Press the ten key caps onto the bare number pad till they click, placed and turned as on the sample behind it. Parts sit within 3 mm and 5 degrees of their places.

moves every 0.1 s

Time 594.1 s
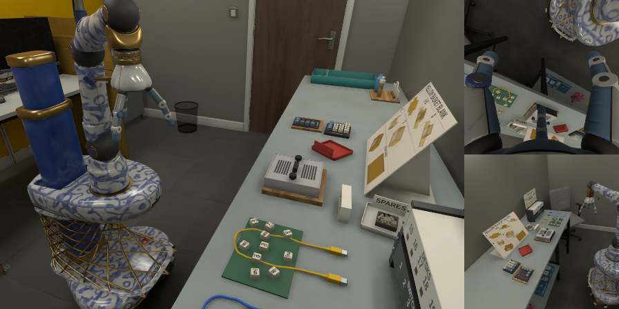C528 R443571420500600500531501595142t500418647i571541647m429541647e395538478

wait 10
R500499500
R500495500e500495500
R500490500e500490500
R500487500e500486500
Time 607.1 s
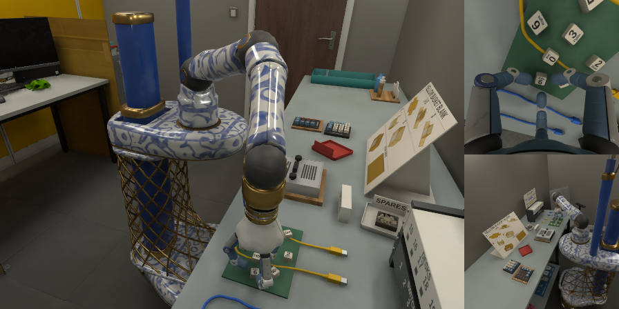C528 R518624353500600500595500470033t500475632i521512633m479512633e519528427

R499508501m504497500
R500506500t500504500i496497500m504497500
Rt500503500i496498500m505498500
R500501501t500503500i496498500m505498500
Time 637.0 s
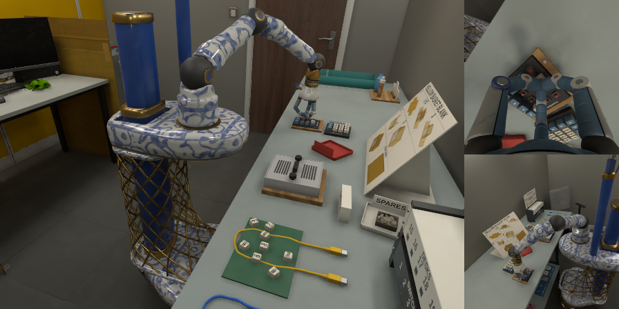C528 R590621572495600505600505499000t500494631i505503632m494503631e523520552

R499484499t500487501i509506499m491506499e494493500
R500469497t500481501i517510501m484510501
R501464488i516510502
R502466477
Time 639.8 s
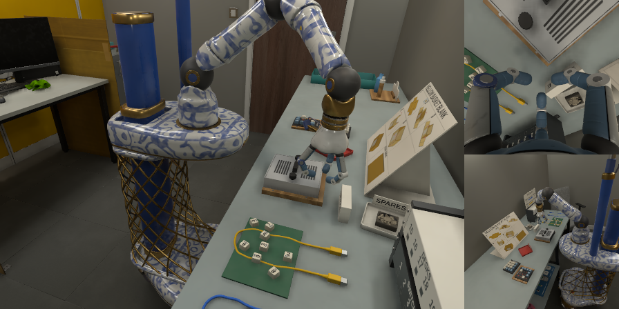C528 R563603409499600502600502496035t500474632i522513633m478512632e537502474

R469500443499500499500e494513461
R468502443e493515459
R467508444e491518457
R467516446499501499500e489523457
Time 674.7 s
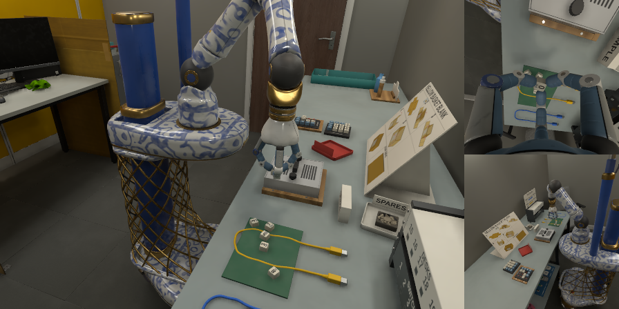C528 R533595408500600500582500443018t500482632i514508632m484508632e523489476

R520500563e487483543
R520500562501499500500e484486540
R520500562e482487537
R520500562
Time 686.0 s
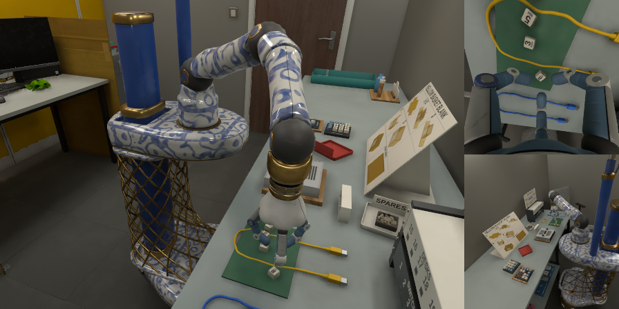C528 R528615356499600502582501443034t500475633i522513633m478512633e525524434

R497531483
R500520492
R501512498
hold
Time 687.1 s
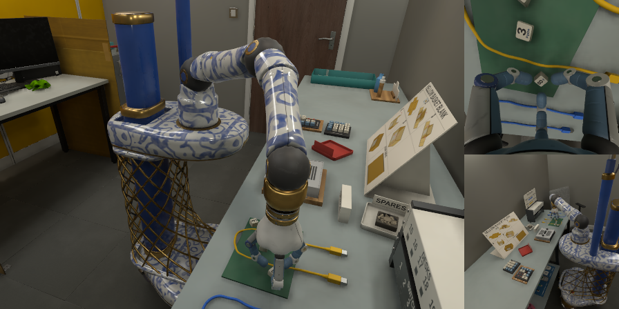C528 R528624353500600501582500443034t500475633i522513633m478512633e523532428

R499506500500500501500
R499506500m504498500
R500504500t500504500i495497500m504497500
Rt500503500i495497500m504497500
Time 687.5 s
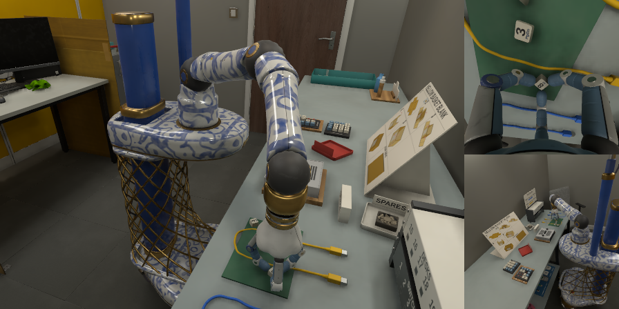C528 R527626353499600501582501443023t500481633i517510633m482510633e523533428

Rt500503500i495497500m504497500
Rt500504500i495497500m502499500
Rt500501498i497499497m503499498
Rt500502497i496498496m504498497
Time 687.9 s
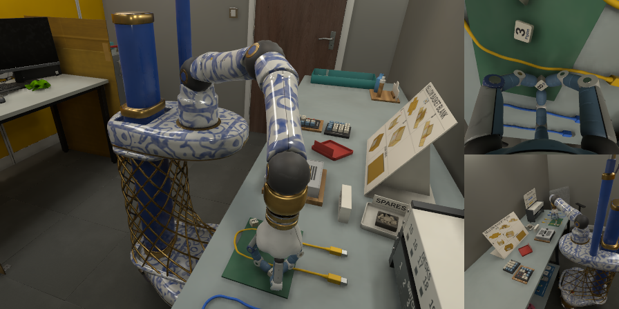C528 R527626353499600501582501443018t500483634i514508634m484509633e523533428

hold
hold
Rt500502499
R500499500
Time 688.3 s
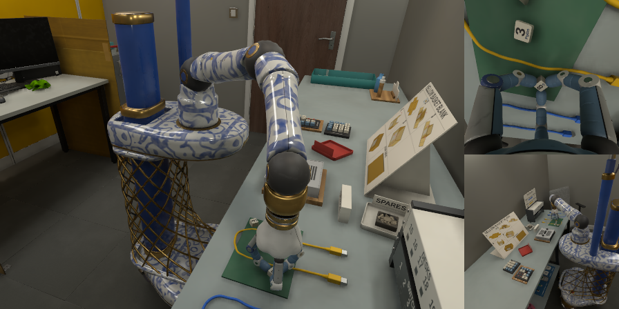C528 R527626353499600501582501443018t500482632i514508633m484508632e523533428

R500495500
R500488500
R501477501
R503467504500499500500
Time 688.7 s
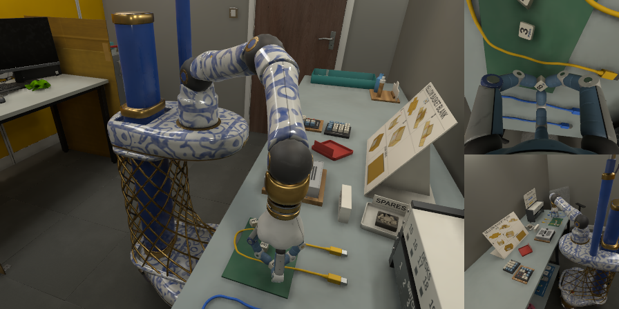C528 R528619353499600500582501443018t500482632i514508633m484508632e523530429

R510463513500496500500e507476517
R518463522500492500500e512472525
R527470534500489500500e515469532
R533480544500486500500e516470537
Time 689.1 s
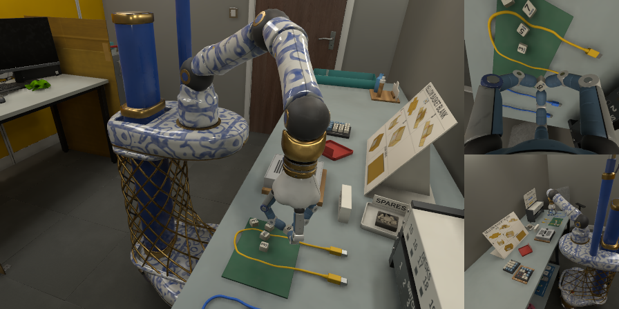C528 R537604365500600500589500455018t500482632i514508633m484508632e527517440

R537490551501483501500e516474540
R538496554501482501500e514478540
R537499556501482500500e511480540
R536500557501481500500
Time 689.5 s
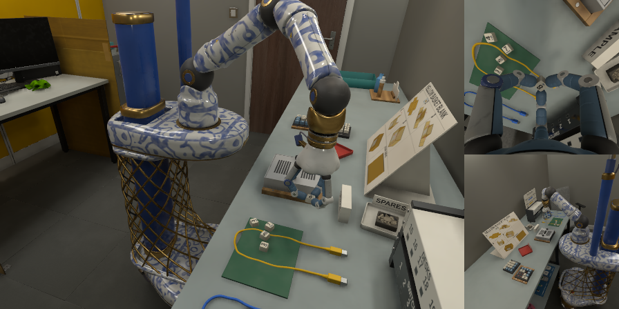C528 R553603390500600500598500481018t500482632i514508633m484508632e533506458

R535500557501481500500
R533500557501482500500
R531499558500482500500
R530499558500482500500e501489535
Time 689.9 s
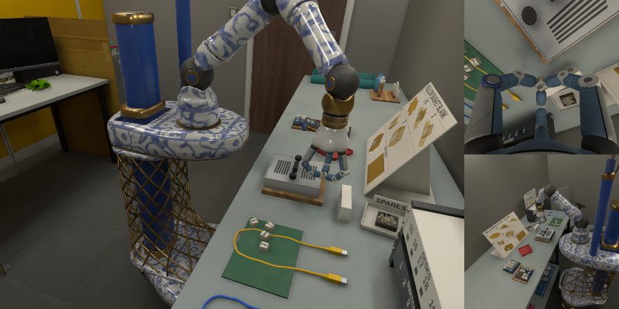C528 R567603416500600499599500510018t500482632i514508633m484508632e533498474

R528500559501482501500e500492533
R527500560501482501500e498492530
R525499559501482500500e496492529
R524499560501482500500e496494528
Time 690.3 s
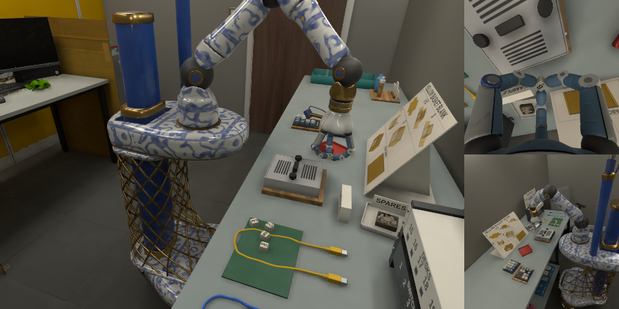C528 R579603442499600500593501537018t500482632i514508633m484508632e532495489

R523500561501482500500e495495527
R521500561501482500500e495497526
R519500561500481500500e496498525
R519499562500481500500e496499524
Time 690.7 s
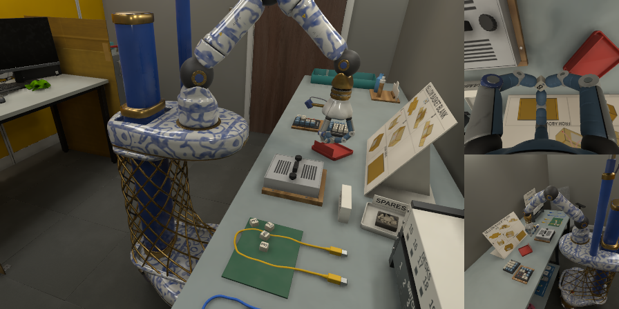C528 R588603470499600499578501562018t500482632i514508633m484508632e530493501

R517499563501482500500e497500523
R515500564501482500500e497502523
R514500564501482499500e497503523
R513500564501482499500
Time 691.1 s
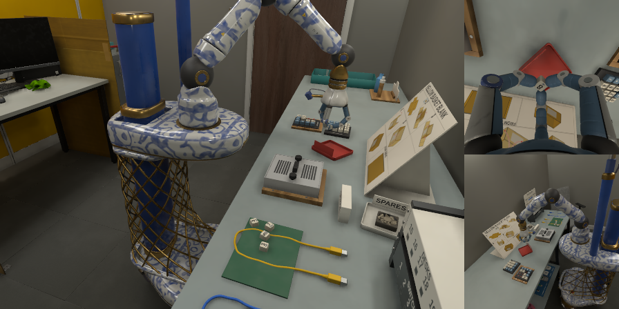C528 R594602499500600500558500582018t500482632i514508633m484508632e528494512

R511500564501482500500
R509500565500482500500
R508499566500482500500
R506500566501482500500e501513524
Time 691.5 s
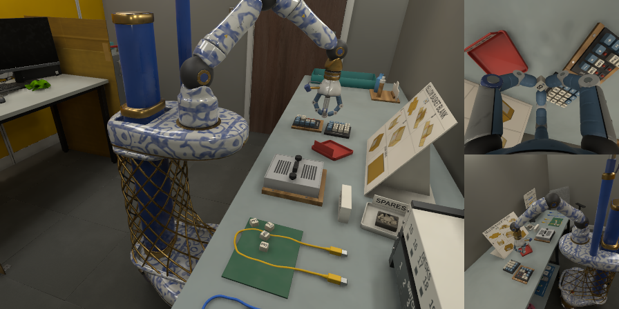C528 R598602528500600499533501594018t500482632i514508633m484508632e528498522

R505504566501482500500e502516526
R504509565501482500500i497498498m503497498e504519525
R502516558501484500500
R501523547501488499500
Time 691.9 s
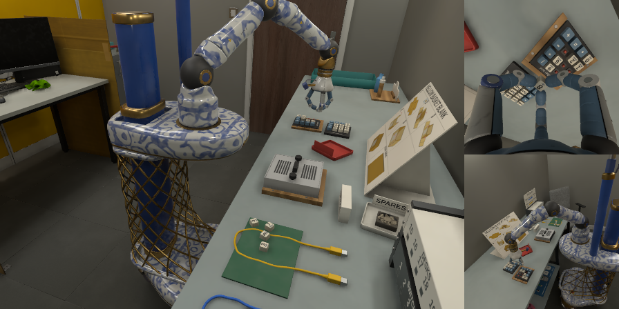C528 R599608555499600499508501600018t500482632i514507633m484508632e530506533

R500527532501492499500
R500526518501495500500
R500519508
R500511502
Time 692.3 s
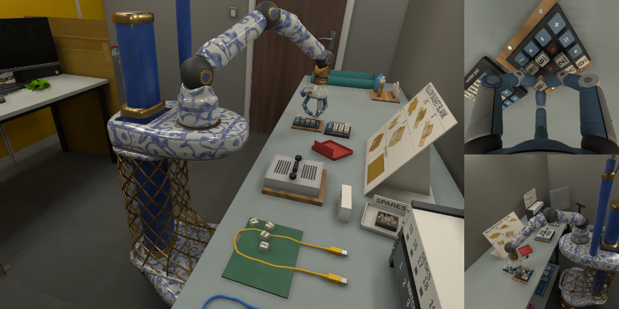C528 R599617563499600500502500600018t500482633i514507633m484508632e533514538

R500504500500500499500
R500501499
hold
hold
hold
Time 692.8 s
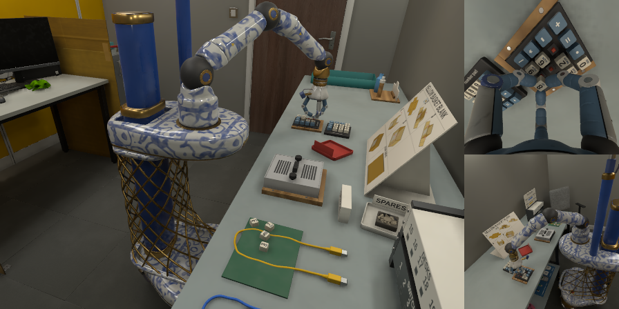C528 R599618563500600500501500600018t500482633i514507633m484508632e533515538

R500503500501499500500
R499507499501498500500
R499506499
R500503499
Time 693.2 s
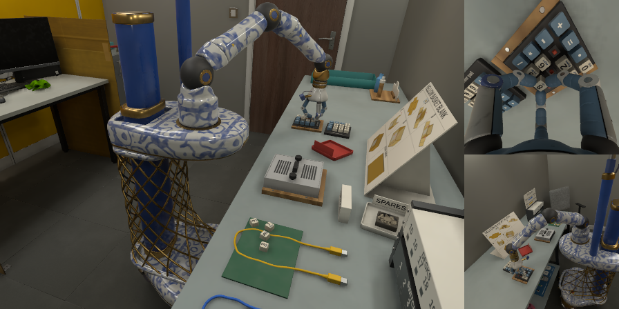C528 R599620563500600500500500600018t500482633i514507633m484508632e534515538

R500502500
R500501500
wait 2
Rt500501499i499499499m502499499
Rt500500501i499500500m501500500
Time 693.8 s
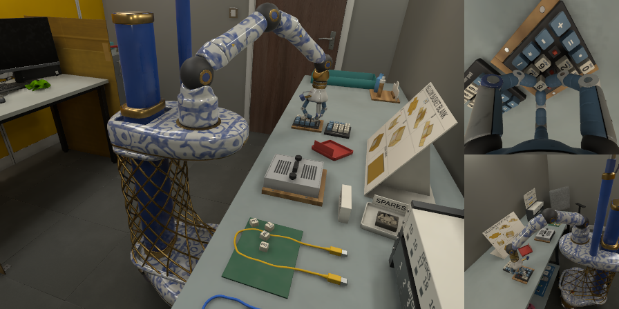C528 R599621563500600500500500600018t500482632i514507633m484508632e534516538

Rt500499500i501501500m499500500
Rt500498500i502501500m498501500
Rt500497500i502501500m498501500
Rt500497500i502501500m498501500
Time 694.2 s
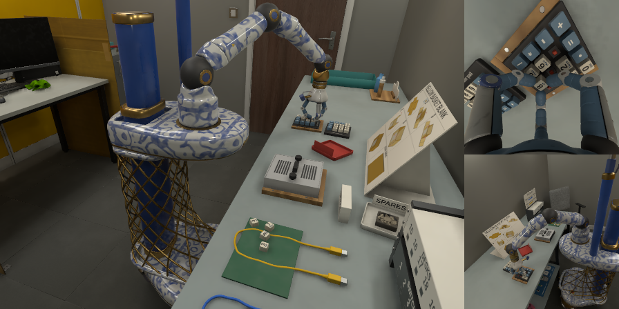C528 R599621563500600500500500600022t500481632i515508633m483508632e534516538

Rt500497500
hold
hold
hold
R500497500t500503501i497499500m503500500
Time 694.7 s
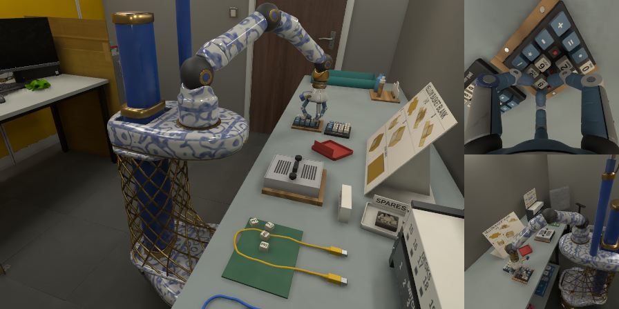C528 R599621563500600500500500600025t500478632i517509633m481509633e534516538

R500494500t500506501i495498500m505499500
R500495500t500506500
Rt500505500i495497500m505498500
Rt500505500i495497500m505497500
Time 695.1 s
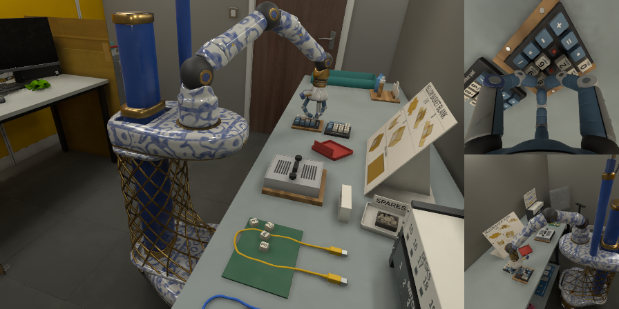C528 R599619563500600500500500600014t500484633i511507633m487508633e533515538

Rt500504500i495497500
R500502499t500505500i495497500m505497500
R500504499t500505500i495497500m505497500
R500508500t500505500m505497500
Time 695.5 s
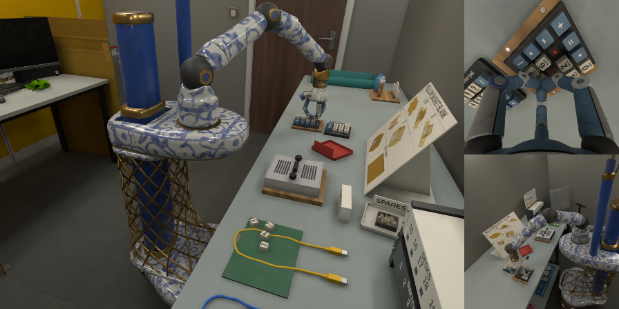C528 R599620562500600500500500600001t500490633i506503633m492505633e534515538

R499510500t500505499i497498499m505497499
R499510500t500501499i498500499m501500499
R500511500t500508494i488494491m511494491
Rt500515488i480488480m520489481
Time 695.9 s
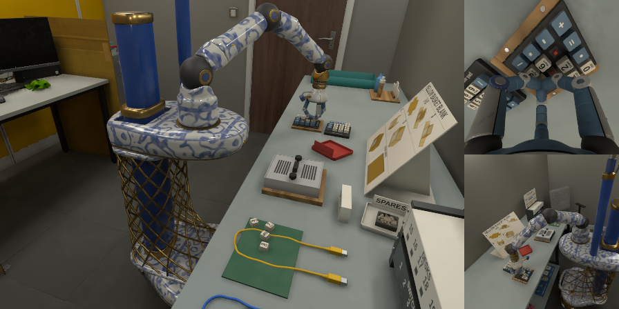C528 R599621563500600501500499600000t500492631i506503632m493504632e534516538

Rt500520483i474485472m525486473
Rt500518485i475486474m524487475
Rt500518486
Rt500517486i476486475m523487476
R500503500t500510492i484491484m515491485
R500497500t500494501i501501497m499501497
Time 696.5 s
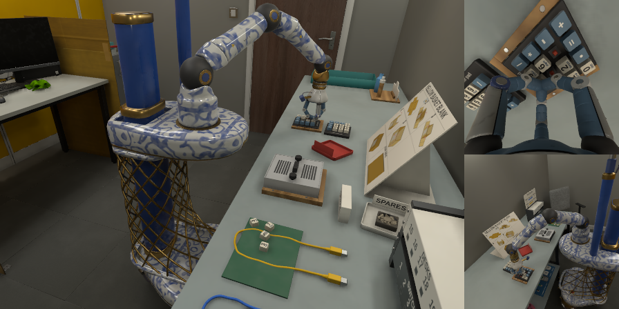C528 R599621563500600501500499600000t500493630i505503631m494503630e534516538

R499483499t500483503i515509502m486509502
R498468497500501500500t500482504i517510502m484510502e489483498
R495458489500504500500t500486503
R492455479499507500500
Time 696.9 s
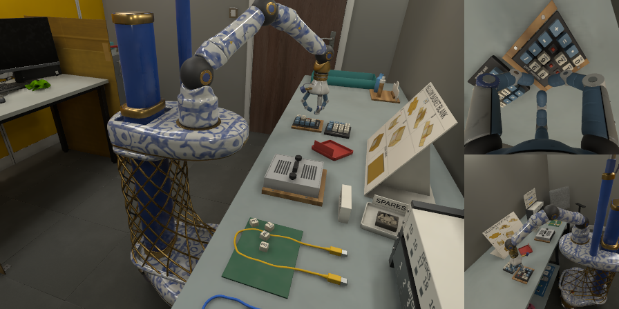C528 R598609560500600501502499600029t500477633i519511632m481511632e530509536

R487460465499511500500
R481470455500515501500
R478482446500518501500
R477492441499520501500e481475479
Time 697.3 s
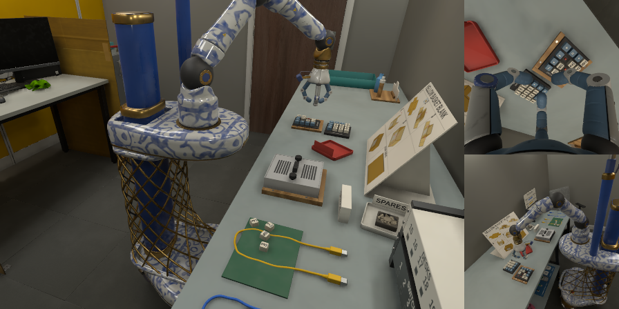C528 R590596541501600501524499597035t500475633i522513632m478513632e521494526

R476497438499521501500e483479480
R475499438499520501500e485482478
R475500438500520501500e486485478
R476500439500521500500
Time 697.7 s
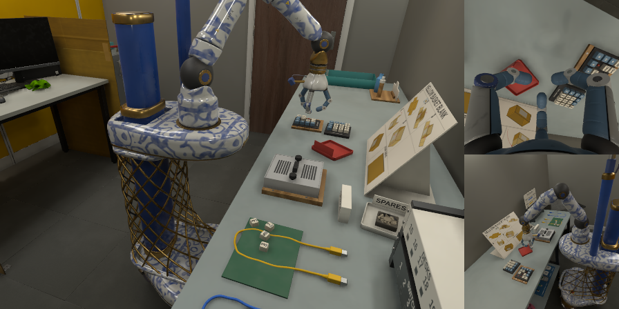C528 R580595514500600501553499585035t500475633i522513633m478513632e514485516

R476500439499521501500
R475500439499520501500
R476500439499520501500
R476500439499520501500
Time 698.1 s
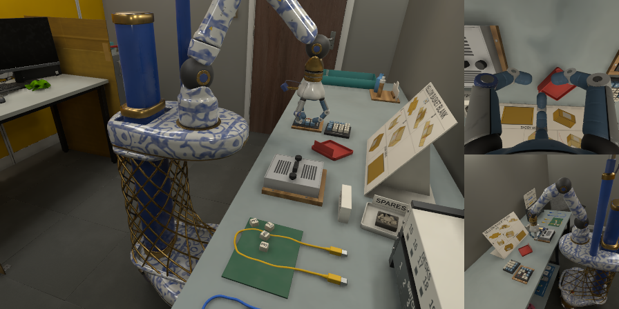C528 R569595487500600501576499565035t500475633i522513633m478513632e510481505

R476500439499520501500e499497485
R476500439499521500500e502499486
R476501439499521500500
R476501439499520501500
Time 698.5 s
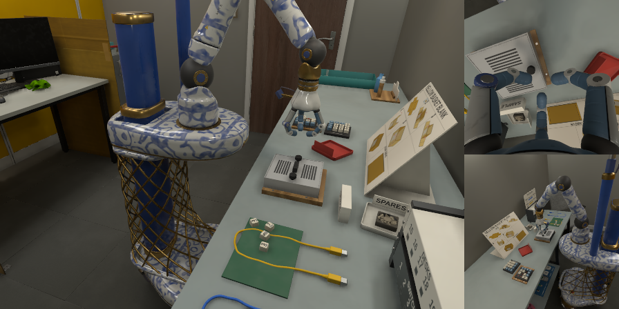C528 R559595460501600501593499537035t500475633i522513633m478513632e510480498

R476500439499520501500
R476500439499520501500
R476500440499520500500e517510478
R476500439499520500500e518513476
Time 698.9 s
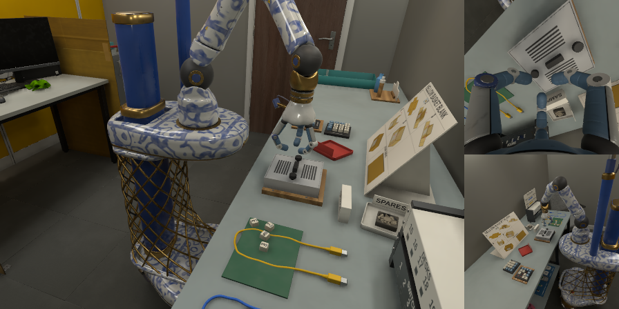C528 R548595433500600501600500507035t500475633i522513633m478513632e516483488

R476500440499520501500e518515471
R476502440499520501500e516517467
R476506439499520500500e516521462
R476510440499520500500e515525459
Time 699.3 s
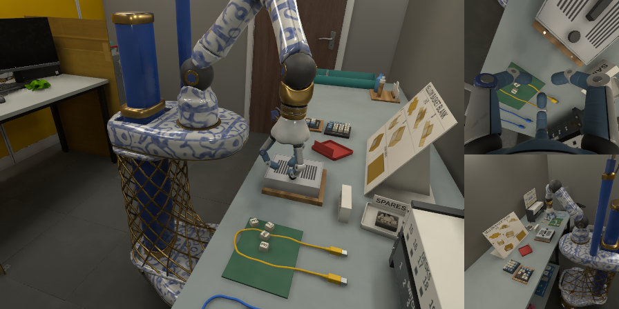C528 R538597406500600501597501476035t500475633i522513633m478513632e524491472

R476519440499520500500e513530454
R477528442499520500500e510536451
R480537449499517500500e506539453
R483541458498514500500e502538459
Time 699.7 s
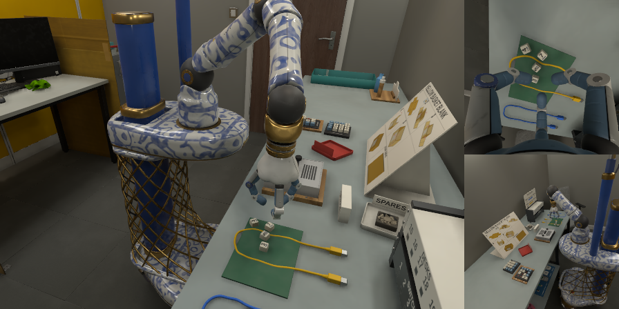C528 R528608380499600502586502449035t500475633i522513632m478513632e529507451

R489538472498510499500e501531470
R494531484499506499500
R498521493
R500511498
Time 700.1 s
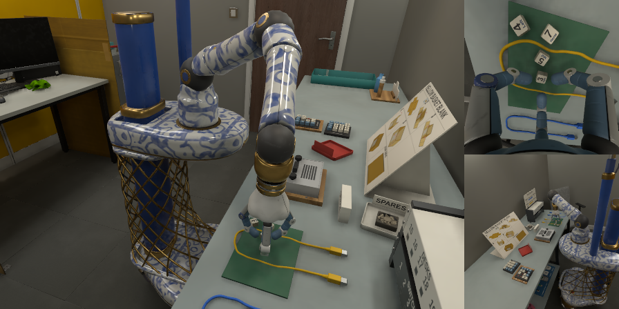C528 R524622371500600501580501440035t500475633i522513632m478513632e529518441

R501505501
R501502501
hold
hold
hold
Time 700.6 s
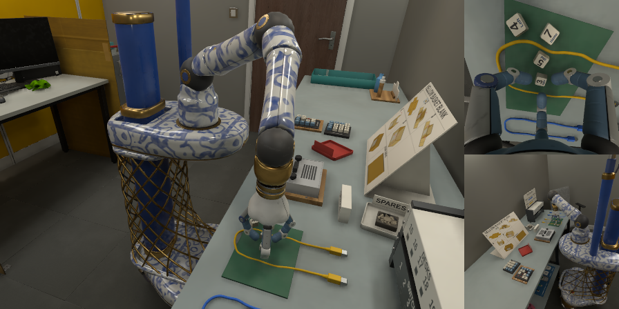C528 R524623372500600501580501440035t500475633i522513632m478513632e529519440

R501504501t500507499i496498500m504498500
R501507501499500500500
R501507501i496498500m504498500
R500504501t500503500i496498500m504497500
